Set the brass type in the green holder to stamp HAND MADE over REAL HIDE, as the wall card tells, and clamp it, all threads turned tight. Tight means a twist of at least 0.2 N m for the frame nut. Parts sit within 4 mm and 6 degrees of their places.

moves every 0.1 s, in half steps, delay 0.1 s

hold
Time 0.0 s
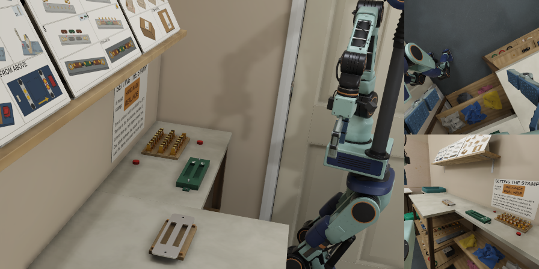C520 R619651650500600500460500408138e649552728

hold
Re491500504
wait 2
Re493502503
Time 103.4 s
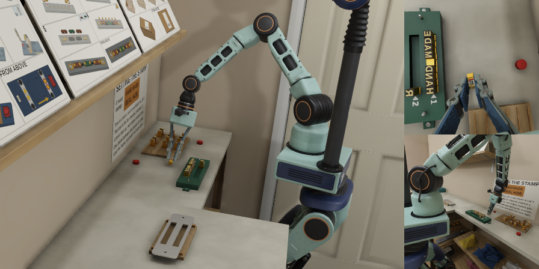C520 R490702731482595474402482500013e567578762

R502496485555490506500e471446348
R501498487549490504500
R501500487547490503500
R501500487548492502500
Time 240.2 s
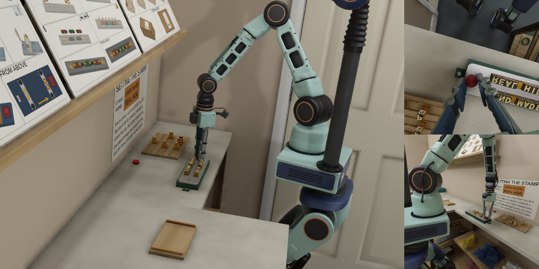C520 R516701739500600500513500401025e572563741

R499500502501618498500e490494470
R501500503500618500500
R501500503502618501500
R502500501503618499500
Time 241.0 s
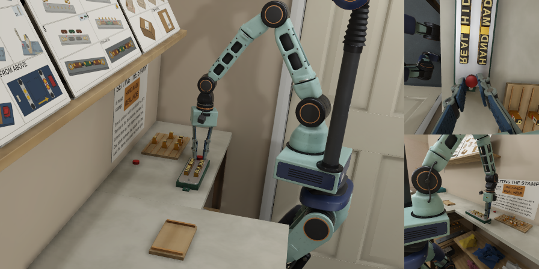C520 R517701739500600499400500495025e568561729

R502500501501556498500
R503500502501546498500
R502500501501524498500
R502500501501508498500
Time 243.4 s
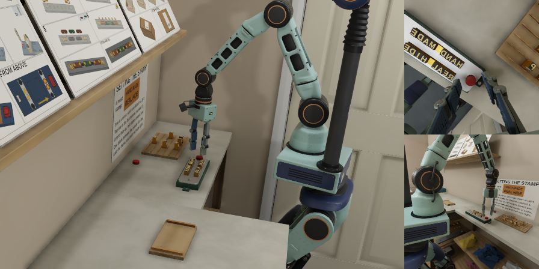C520 R511692738500600499426501567048e568559721

R399492485500394500500
R406498485500392500500
R409500484499390502500
R411500485499392502500
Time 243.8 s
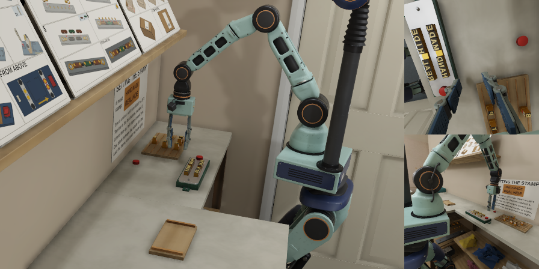C520 R492691735501600500400501503048e559566725

R408502486499392502500e450554532
R406506485499394502500e445562532
R404516484499396502500e440574524
R409528484499406502500
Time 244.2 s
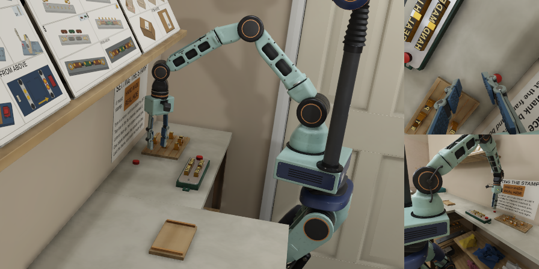C520 R472691732502600500429501429048e547578732

R436536489499432502500
R465538495501456503500
R488522497500480504500
R497508498
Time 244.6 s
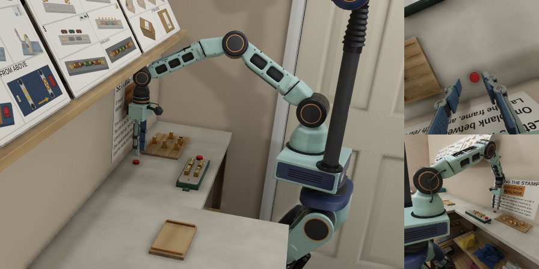C520 R458699730502600500477500403048e537593734

hold
R500500500500500500500
R500500500
hold
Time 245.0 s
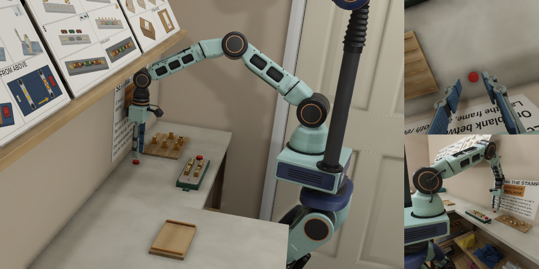C520 R457699730501600500478500402048e537593734

R501502498500500500487
R502518497
R503536495
R500540496
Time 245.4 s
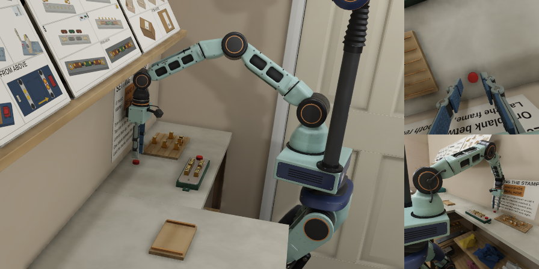C520 R458702729501600500478500402035e536594734

R499530497
R500516500
hold
hold
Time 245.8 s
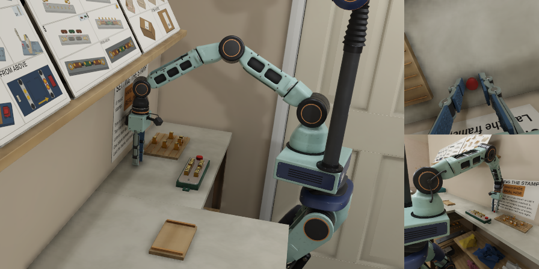C520 R458707729501600500478500402035e535596734

R500500500500500500465
R500500500
hold
hold
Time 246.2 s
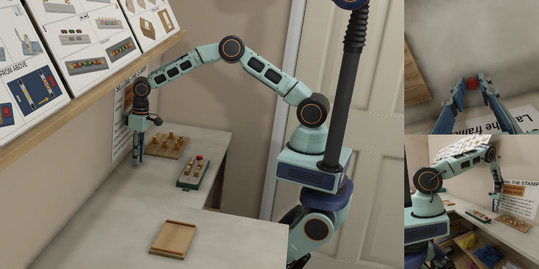C520 R458707729501600500478500402025e535596734

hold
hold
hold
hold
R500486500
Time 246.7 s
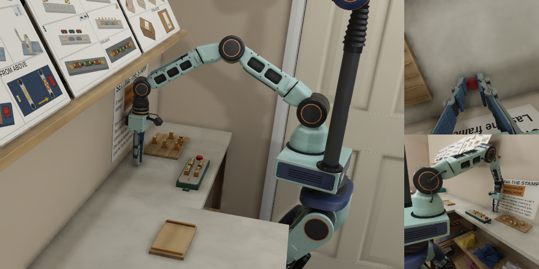C520 R458707729501600500478500402024e535596734

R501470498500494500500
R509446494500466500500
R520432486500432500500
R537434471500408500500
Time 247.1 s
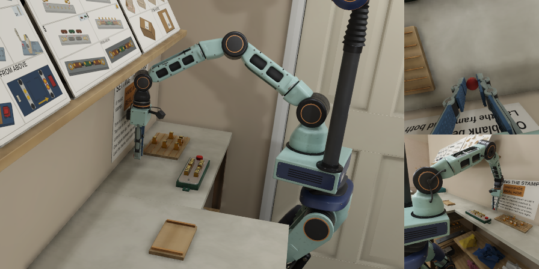C520 R459699728500600500496500400025e537593734

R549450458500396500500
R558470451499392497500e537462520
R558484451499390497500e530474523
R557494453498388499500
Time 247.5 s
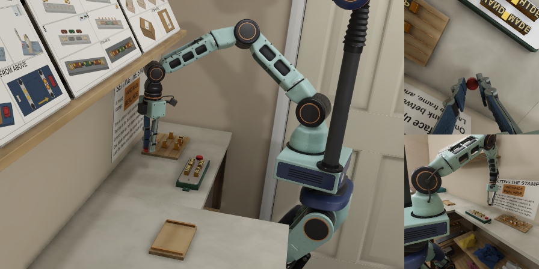C520 R470689719500600500568500427025e546582737

R556498455498390499500
R556500455499390497500
R557500453499388497500
R557502453498388499500e514498523
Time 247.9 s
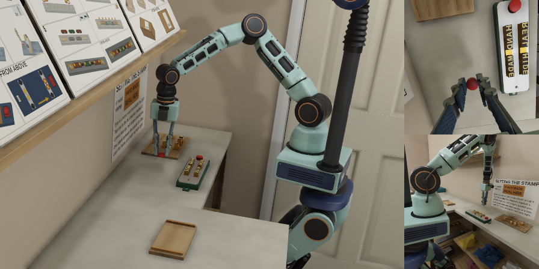C520 R482688708500600500600500503024e551578741

R557502453498390499500e513500524
R561504451498390499500e509502520
R565508448500390500500e506504518
R565516448500398500500
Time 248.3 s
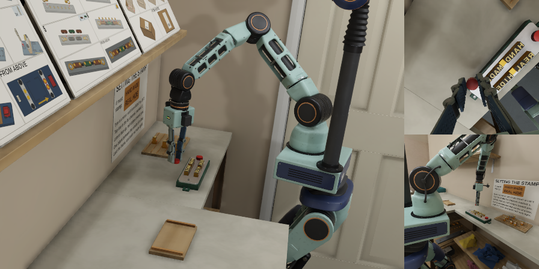C520 R495689697500600500564500577024e554577745

R557526453498410499500
R536534468498440499500
R516534486498470499500
R505522496
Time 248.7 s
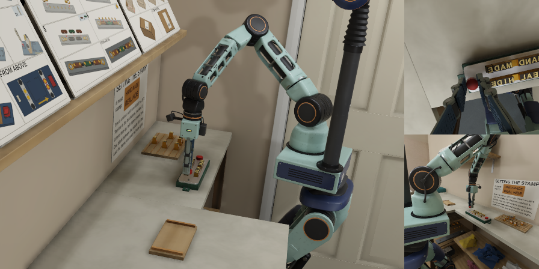C520 R505696689500600500512500599024e552580747

R503508499500498500500
hold
hold
R499508502
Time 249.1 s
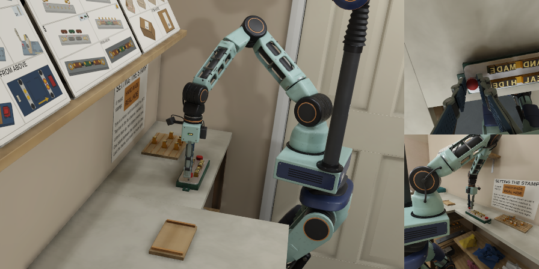C520 R506697689500600500510500599024e551581747

R501514503
R502514501
R500510500
R500506500
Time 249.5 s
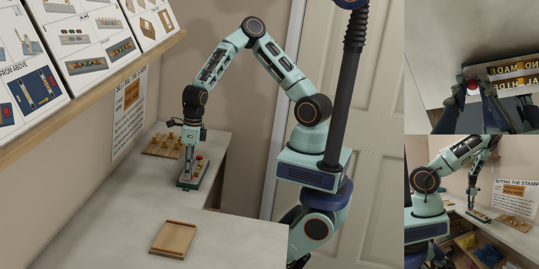C520 R506699689500600500511500599025e551582747

R500504500499508497500
R501504503499548497500
R502502504501590498500
R504502505501612498500e513470468
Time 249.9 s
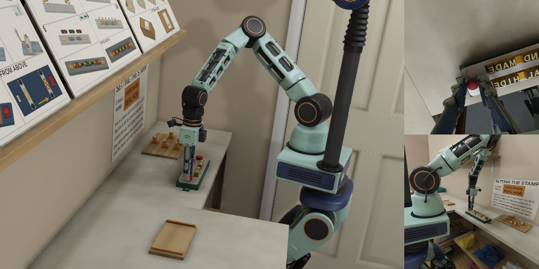C520 R506700689501600499543500590024e551579744

R504502505501616498500
R505502503503614499500
R505502503503614499500
R506502501501616498500
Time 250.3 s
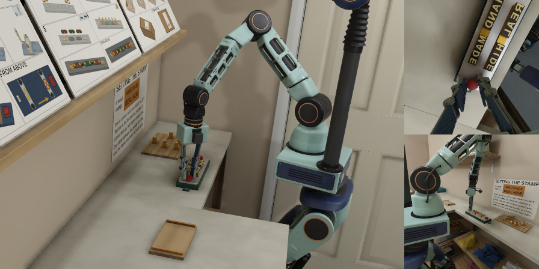C520 R507700690500600499594500535024e554574738

R506502501501614498500
R507502500502612497500e510482461
R506500499502614497500
R507500497502614497500
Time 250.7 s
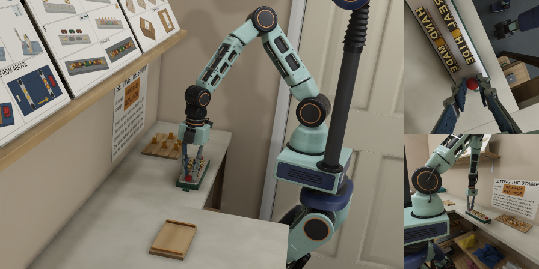C520 R508700690500600499588500452024e557568728

R505500496501614498500
R505500496501614498500
R503500495501616498500
R503500495501616498500
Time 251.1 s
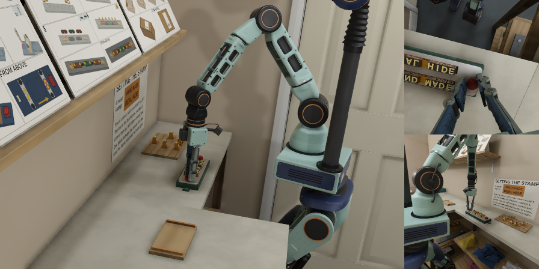C520 R508700689500600500521500402024e559565719

R500500496501614498500
R500500496501614498500e504496470
R499500494501614498500
R498500496501614498500
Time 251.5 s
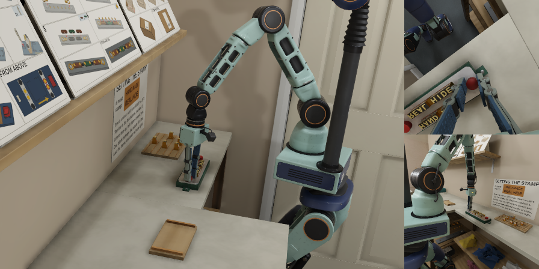C520 R508700688501600500439500421024e561563711

R498500496501612498500
R497500498501614498500
R497500498501614498500
R496500500501612498500
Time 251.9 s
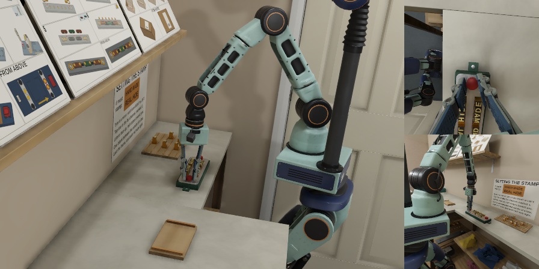C520 R507700687500600499400500505024e562563702

R496500500501612498500
R496500502501616498500
R496500502501608498500
R499500502501566498500e498502487
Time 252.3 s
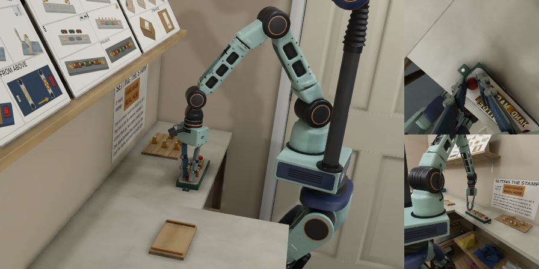C520 R506700688500600500438501578024e563564695

R500500500501522498500
hold
hold
R500496500
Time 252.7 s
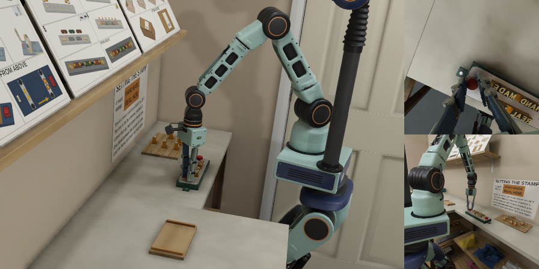C520 R506700688501600500446501584024e563564695

R500494500
hold
hold
R500500500
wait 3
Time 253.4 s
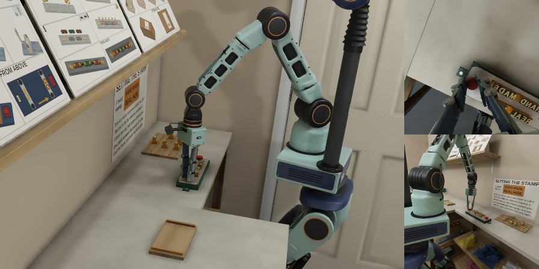C520 R506700688501600500445501584024e563564695

R500500500502500501513
hold
hold
R502500501
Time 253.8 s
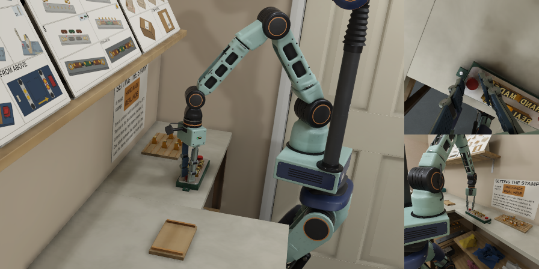C520 R506700688501600500445500584038e563564695

R502500501500482500500
R503500499498438499500
R506500499498402499500
R506500501499390502500
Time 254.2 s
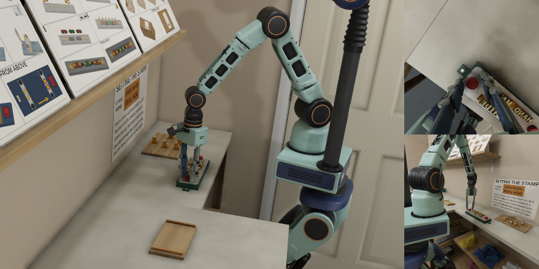C520 R506700688501600500423501564038e563563696

R505500503499386502500
R501500503500384500500
R501500503500384500500
R501500503498388499500
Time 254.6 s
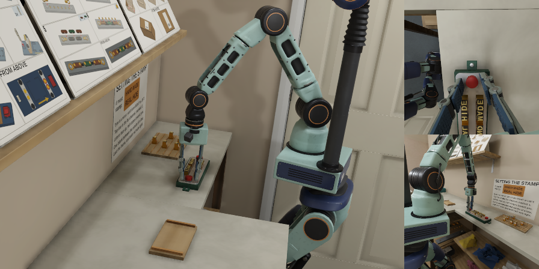C520 R507700688501600500402501482038e562563703

R500500504498386499500
R496502502500384500500e488506542
R497500501500386500500
R500500500498386499500
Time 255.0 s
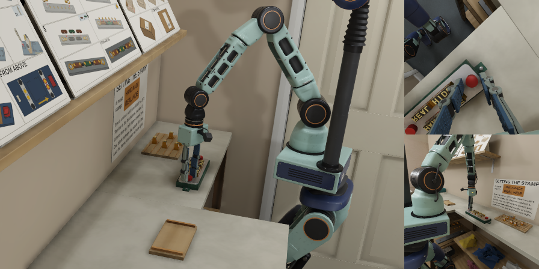C520 R507700689500600500449500414038e560564711

R499500497498386499500
R499500497499384502500
R500500500500388500500
R502500501500386500500
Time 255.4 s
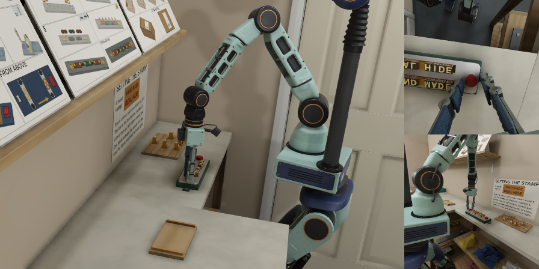C520 R507700689501600500542500409038e557566720

R501502498498386499500
R503502499498386499500e488520547
R500500500500386500500
R500500500500384500500
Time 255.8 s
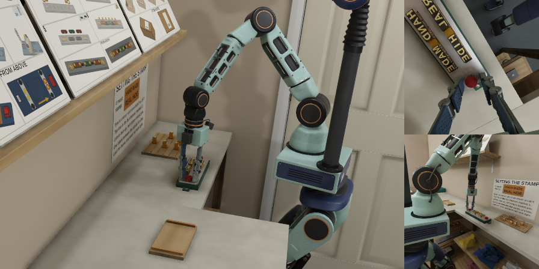C520 R507700689501600500592499462038e556569727

R501500498498384499500
R502500501497384501500
R502500501499388502500
R503502499500384500500e486532545
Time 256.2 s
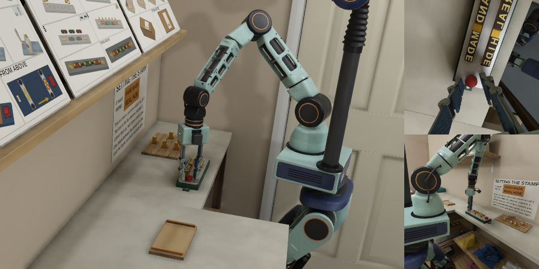C520 R507700689501600499589500546038e554573736

R502502501500384500500
R501500503498388499500
R502500501500404500484
R500502500500450500500
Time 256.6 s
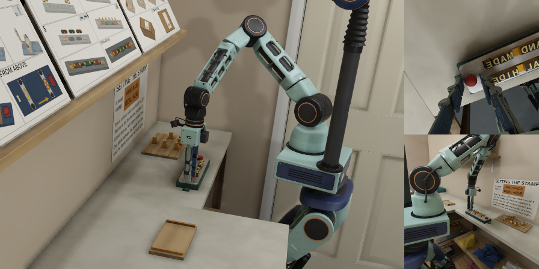C520 R508700689501600500524500597038e551580745

R500500500500484500500
hold
hold
hold
R500500500500520500495
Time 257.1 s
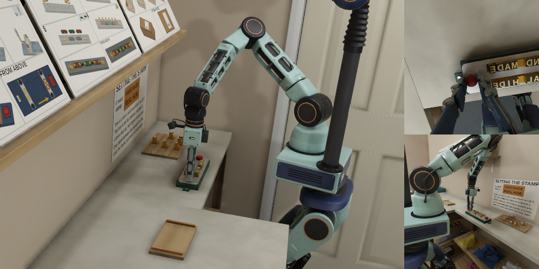C520 R508700689501600500510500600025e550582747

R500500500500562500500
R500500500500598500500
R500500500502612501500e510470464
R499500502503616499500
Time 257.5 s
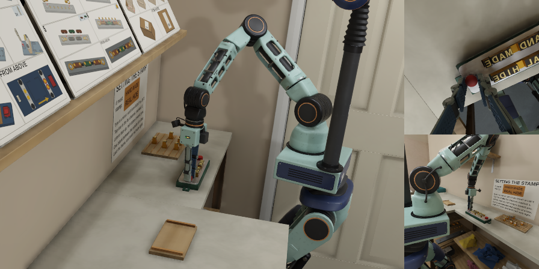C520 R508700688501600499549500587025e552578743

R499500502501614498500
R499500502503614499500
R499500502503614499500
R501500503503616499500
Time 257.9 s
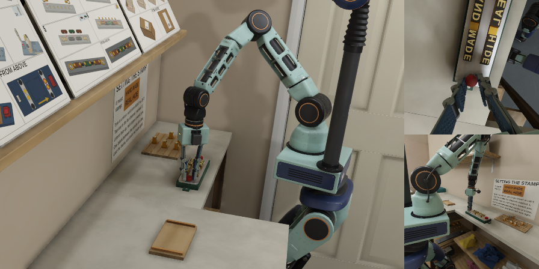C520 R507700688501600499598500520025e554572735

R501498503501616498500
R501498503501614498500
R502498504503612499500
R502498504503612499500e509488466
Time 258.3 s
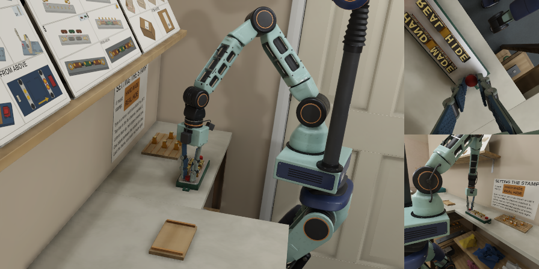C520 R507700688500600499578499437025e556568725

R502498504501616498500
R502498504501616498500
R503498502501614498500
R503498502501612498500
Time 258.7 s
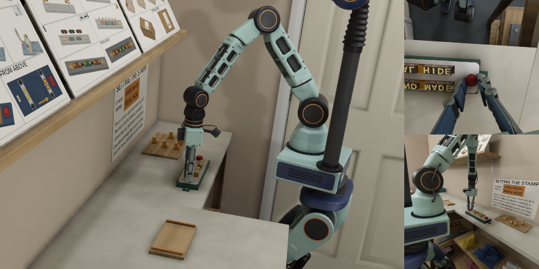C520 R506701689500600499503499400025e558565718

R503498502501616498500
R504498500501614498500
R504498500501614498500
R504498500501614498500
